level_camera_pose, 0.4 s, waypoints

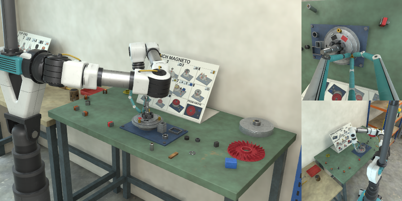R -33 724 1632, 10 97 -20, -41 23 88, 7, tips 0 -9 199, 10 5 199, -8 5 199. Base. Camera 791, 0 38 92, 100 -1 0
R492681658510597480459523588007t500500500i500500500m500500500 B500500500

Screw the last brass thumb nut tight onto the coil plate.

R492681658509597480441522578006i501500501m499500501
